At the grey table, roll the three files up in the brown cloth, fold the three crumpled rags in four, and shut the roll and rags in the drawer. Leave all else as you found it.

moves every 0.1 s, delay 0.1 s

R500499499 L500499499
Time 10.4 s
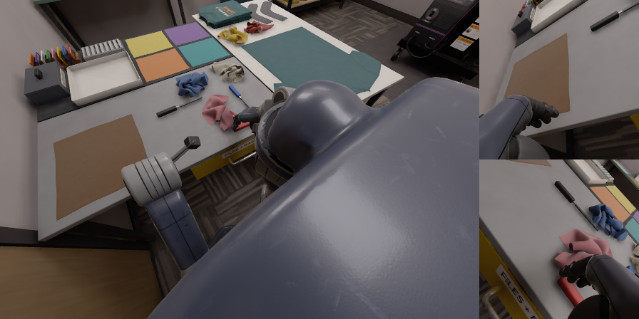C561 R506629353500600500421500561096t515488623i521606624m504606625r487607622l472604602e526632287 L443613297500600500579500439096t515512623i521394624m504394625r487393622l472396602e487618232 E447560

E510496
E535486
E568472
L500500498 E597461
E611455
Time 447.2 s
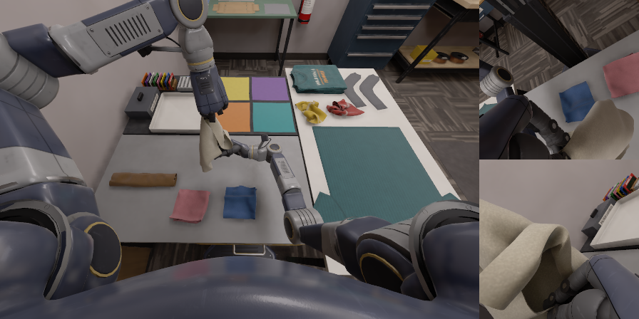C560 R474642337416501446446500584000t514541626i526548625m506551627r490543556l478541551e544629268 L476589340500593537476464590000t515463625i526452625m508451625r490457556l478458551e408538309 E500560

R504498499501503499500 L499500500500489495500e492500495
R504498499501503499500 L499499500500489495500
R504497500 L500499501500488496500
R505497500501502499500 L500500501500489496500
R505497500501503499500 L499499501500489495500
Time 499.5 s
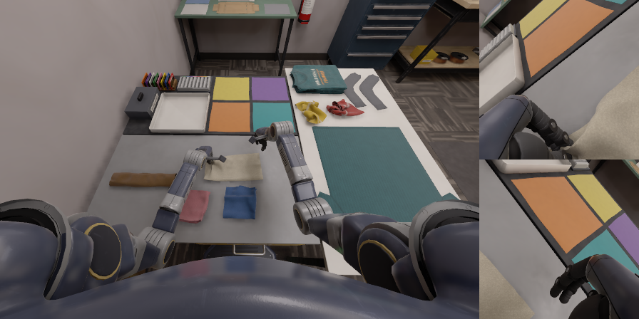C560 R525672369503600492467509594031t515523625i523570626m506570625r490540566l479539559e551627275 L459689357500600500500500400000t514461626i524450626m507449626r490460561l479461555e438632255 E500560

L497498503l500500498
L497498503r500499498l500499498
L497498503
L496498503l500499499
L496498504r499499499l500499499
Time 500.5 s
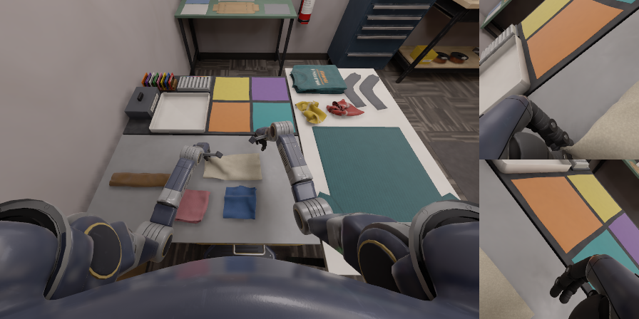C560 R525672369503600492467509594031t515523625i523570626m506570625r490540566l479539559e551627274 L456687361500600500499500400000t514461626i524450626m507449626r490458556l478458551e436631259 E500560

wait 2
Lt502484495i498505498m499506497r500500501l500500501
L500499500t501498498i500494501m499494499r500502503
Lt501514499i501482501m499483500r500501505l501502504
Lt500520499i500480500m499479499r500501505l501503507
Lt500519500i499484500m500484500r500501504
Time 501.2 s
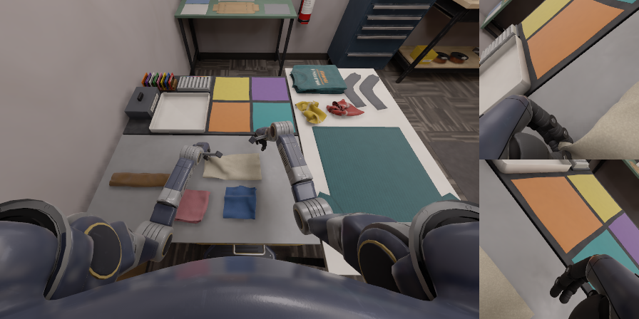C560 R525672369503600492467509594031t515523625i523570626m506570625r490540566l479539559e551627274 L456687361500600500499500400005t515462625i524443627m507442625r490459559l478459553e436631259 E500560

Lt500509500i499491499r500500502
Lt500503500i500497499r500500502l500500502
Li500499499r500500502
Lr500500502
hold
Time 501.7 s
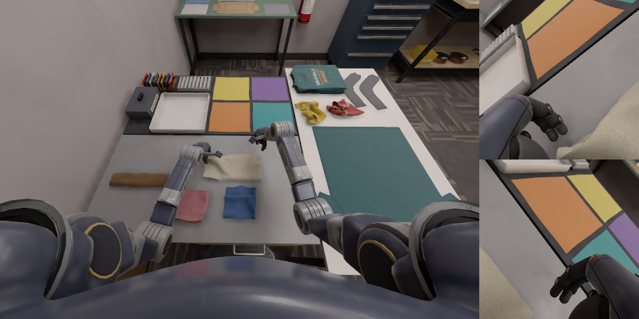C560 R525672369503600492467509594031t515523625i523570626m506570625r490540566l479539559e551627274 L456687361500600500499500400040t515481625i524426625m506426625r490459565l478461559e436631259 E500560

Lr500501501
L500499500r500501501
hold
L500499500
L500498500
L500497500
L499494501
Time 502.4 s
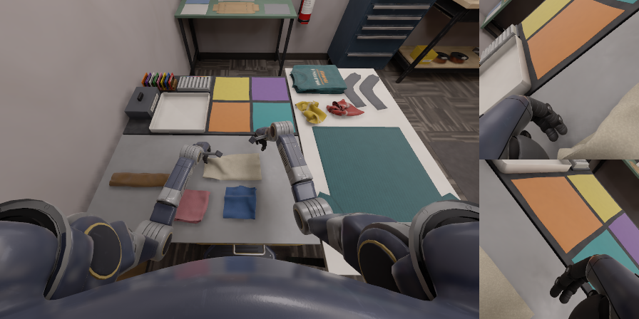C560 R525672369503600492467509594031t515523625i523570626m506570625r490540566l479539559e551627274 L456687362500600500499500400040t515481625i524426625m506426625r490460566l478461559e436631259 E500560

L499491501
L499489500
L499489500
L499489501500501500500
L499490501500504500500
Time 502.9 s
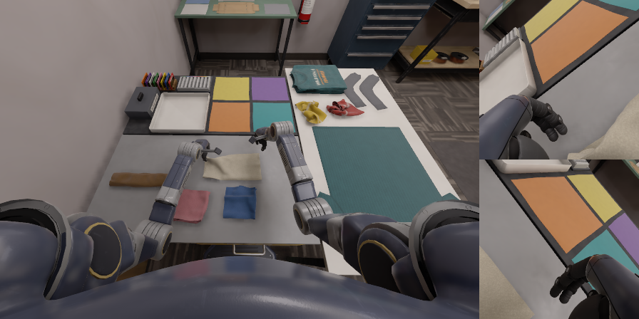C560 R525672369503600492467509594031t515523625i523570626m506570625r490540566l479539559e551627274 L455682363500600500499500400040t515481625i524426625m506426625r490460566l478461559e435631260 E500560

L500492500500508500500
L502494499500512501500
L502494499500514500500
L502495498500515500500
L501495498500515500500
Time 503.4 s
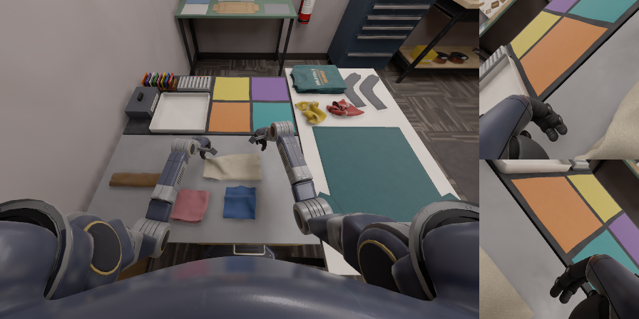C560 R525672369503600492467509594031t515523625i523570626m506570625r490540566l479539559e551627274 L455678363500600500479500402040t515481625i524426625m506426625r490460566l478461559e434630261 E500560

L501495499500515500500
L502495499500515500500
L502495499500515500500
L502494499500515500500
L502495498500515500500
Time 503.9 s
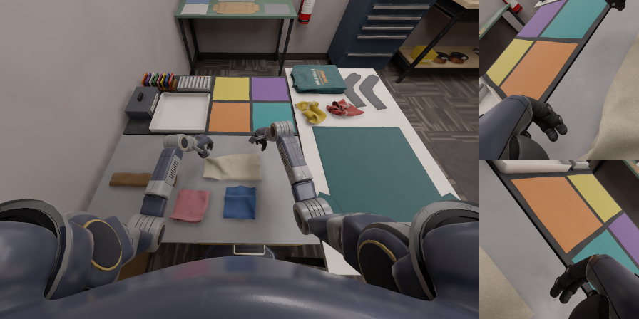C560 R525672369503600492467509594031t515523625i523570626m506570625r490540566l479539559e551627274 L456676363499600500452500413040t515481625i524426625m506426625r490460566l478461559e430629264 E500560

L501495499500515500500
L501495499500515499500
L502494499500515499500
L502494499500515500500e488492514
L502495499500515500500
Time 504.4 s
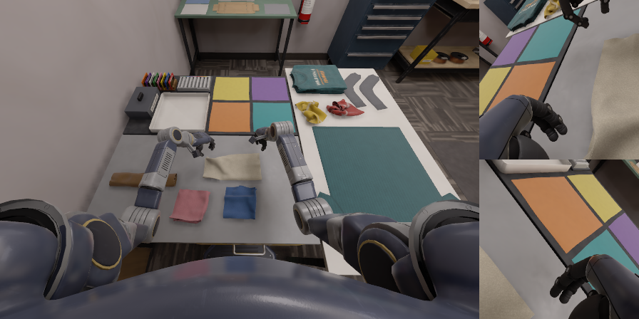C560 R525672369503600492467509594031t515523625i523570626m506570625r490540566l479539559e551627274 L457673363500600501428500430040t515481625i524426625m506426625r490460566l478461559e426627269 E500560

L501495498500515500500
L502495498500515500500
L502494499500515500500
L502495499499515500500
L502495499500515500500
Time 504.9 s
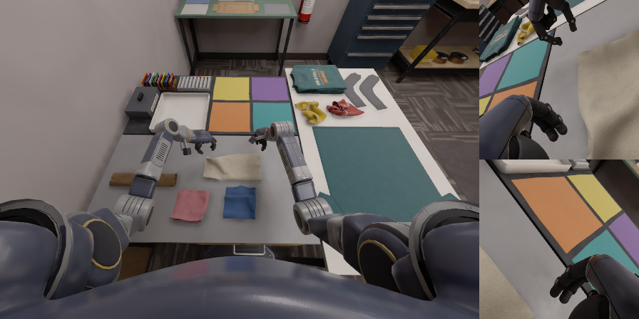C560 R525672369503600492467509594031t515523625i523570626m506570625r490540566l479539559e551627274 L458671362500600500411500454040t515481625i524426625m506426625r490460566l478461559e422622276 E500560

L501496499500511500500
L501497499500505500500
hold
hold
hold
R499500499500498501500t500496500i500504500m500504500 L501500498
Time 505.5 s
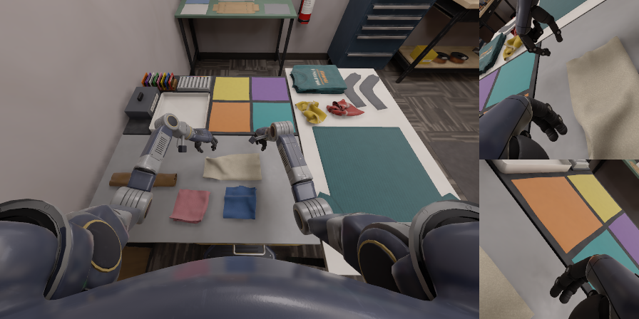C560 R525672369503600492467509594031t515523625i523570626m506570625r490540566l479539559e551627274 L459669362500600500406500467040t515481625i524426625m506426625r490460566l478461559e421620281 E500560

R497500498500496501500 L503501496500501500500
R494500497500494500500 L505501494500502500500
R491501497501491500500 L507502492500503500500
R489501496501488501500 L509503490500503500500
R488502495501486501500 L511503489500504500500
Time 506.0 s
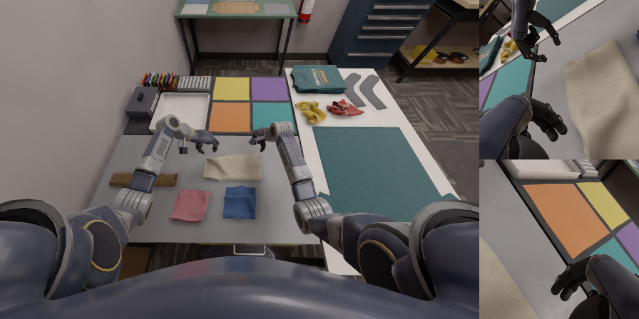C560 R522673369504600492458508590039t515520625i523573626m506574625r490540566l479539559e551627275 L460670360500600500405500469040t515481625i524426625m506426625r490460566l478461559e421620280 E500560

R488502495500486501500 L511502489500504500500
R488502495500486501500 L511502488500504500500
R487502496501486502500 L511503488500504500500
R487502496501486502500 L511503489500504500500
R487501495501486501500 L511503489500504500500
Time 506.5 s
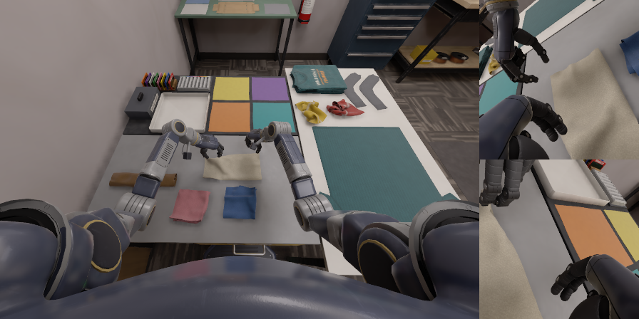C560 R515674367503600494435506576039t515520625i523573626m506574625r490540566l479539559e552626277 L466672354500600500403500476040t515481625i524426625m506426625r490460566l478461559e423622277 E500560

R487502495501486501500 L510503489500504500500
R488502496501486501500 L510503488500504500500
R488501495500486501500 L511503488500504500500
R487502495500486501500 L511503489500504500500
R487502496501486501500 L511502489500504500500
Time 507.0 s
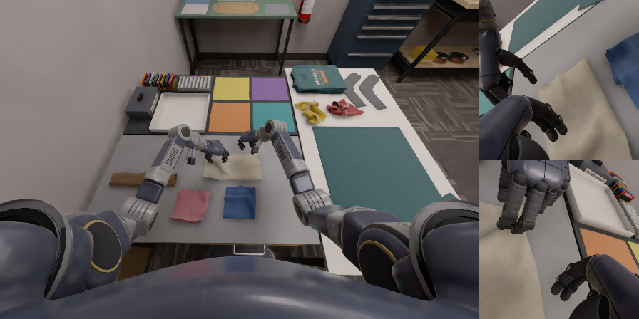C560 R508675365503600496417504555039t515520625i523573626m506574625r490540566l479539559e551624281 L472674349500600500401500484040t515481625i524426625m506426625r490460566l478461559e425624274 E500560

R487502495501486501500 L511503489500504500500
R487501495501486501500 L511503489500504500500
R488501495500486501500 L511503489500504500500
R488502495500486502500 L511503488500504500500
R487502495501486502500 L510503488500504500500
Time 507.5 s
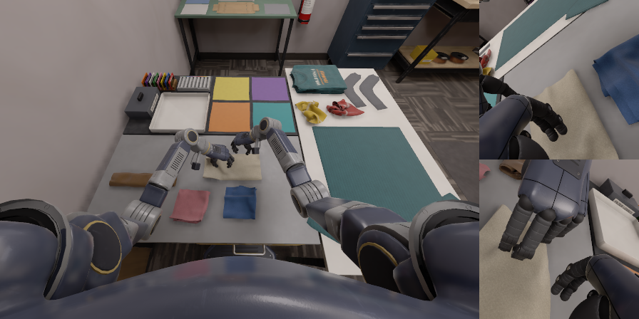C560 R500677363502600498405503530039t515520625i523573626m506574625r490540566l479539559e549621286 L478676343500600500400500492040t515481625i524426625m506426625r490460566l478461559e427626272 E500560

R488502496501487501500 L510503489500504500500
R488502496501488501500 L510503490500504500500
R489503495501489501500 L510504491500503500500
R491506496500492500500 L508507492500502500500
R493508496500494500500 L507509494500502500500
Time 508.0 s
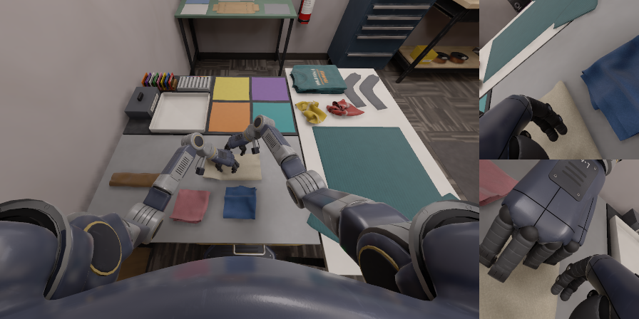C560 R493679361500600500400500506039t515520625i523573626m506574625r490540566l479539559e546616292 L484678337500600500400500499040t515481625i524426625m506426625r490460566l478461559e429627270 E500560

R495509497 L506510496
R496511497 L505511497
R496511497 L504511497
R496511497 L504511497
R496509497 L504510498
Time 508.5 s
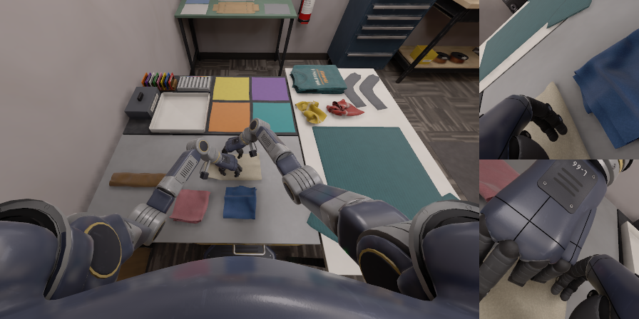C560 R490685360500600500400500501039t515520625i523573626m506574625r490540566l479539559e543614294 L487684336500600500400500501040t515481625i524426625m506426625r490460566l478461559e430627270 E500560

R497508498 L503508498
R498506498 L503505499
R499503498 L502504499
hold
hold
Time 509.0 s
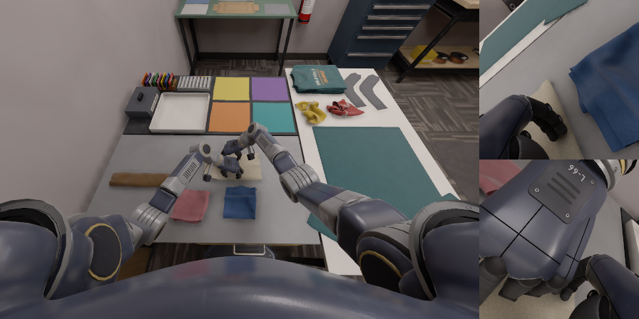C560 R489689359500600500400500501039t515520625i523573626m506574625r490540566l479539559e541613295 L488689335500600500400500501040t515481625i524426625m506426625r490460566l478461559e431627270 E500560

hold
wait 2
R500501499 L500501498
L500503498
R500501499 L500503499
R501501499 L501503499
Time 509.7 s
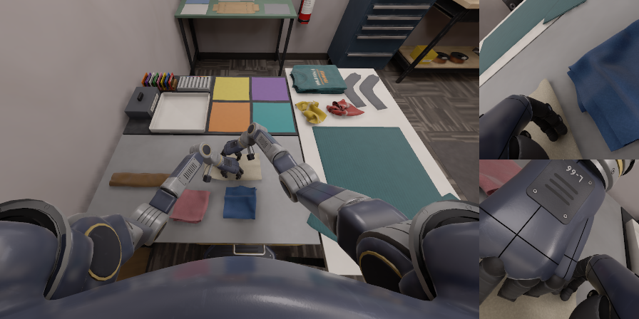C560 R488690359500600500400500501039t515520625i523573626m506574625r490540566l479539559e541613295 L488690335500600500400500501040t515481625i524426625m506426625r490460566l478461559e431627270 E500560

R501501499 L501503499
R501501499 L500503499
R500502499
R501503499i501501500 L500504499
Lt500499499i500499500
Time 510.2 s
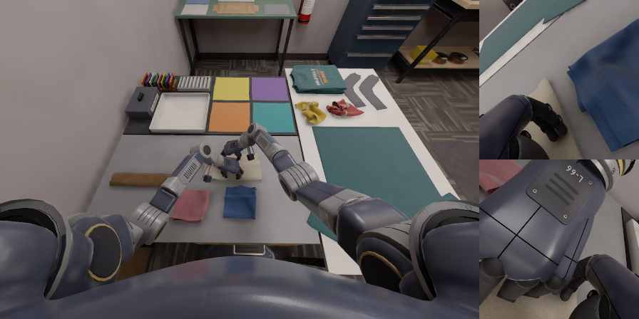C560 R488690360500600500400500501039t515519625i523573626m506574625r490540566l479539559e540612296 L488690336500600500400500501040t515481625i524427625m507427625r490460566l478461559e431627271 E500560

Lm500499500
Rm500501501 Lt500498500
Lm499498501
Rt500505500i500495500m500497501 Lt500496501i500503501m500503501
Rm500495500 L500503499t500495500m500504500
R501503498t500505500i500494500m500495500 Lt500494500i500505500m500505500
Rt500505500i500494500m500495500 Lt500494500i500506500m500505500
